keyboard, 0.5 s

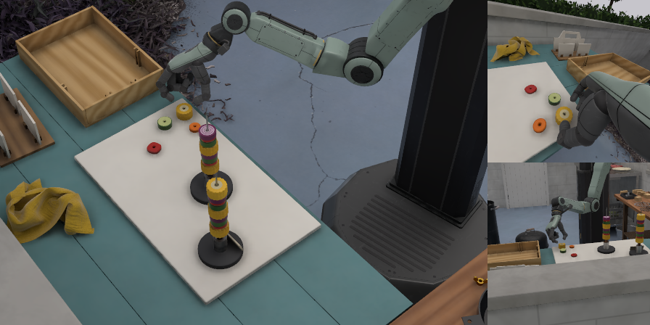R -178 1469 1543, -7 91 -42, -99 0 17, 32, tips 21 21 133, 21 91 134, 8 53 90, -13 48 79. Camera 2275, -1 74 67, 100 1 0

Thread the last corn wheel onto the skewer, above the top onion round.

> a1 f29 s9 x9 thumb 1 5 -3 index 2 -8 -2
